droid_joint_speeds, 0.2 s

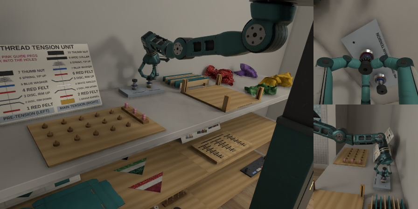R joints 1 68 30 -36 -75 -117, 724 -77 75, 6 -1 -100, -48 88 -4, 24, tips 0 -21 135, 17 10 135, -17 10 136. Torso joints 613. Base. Camera -267 725 431, 69 -62 -37, -63 -77 9

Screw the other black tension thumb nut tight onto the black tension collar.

[0.00, 0.01, 0.00, 0.00, -0.01, -0.01, 0.94, 0.000, -0.016, 0.018, 0.028, 0.016, 0.027, -0.029, 0.011, 0.023, 0.000, 0.000, 0.000, 0.00]
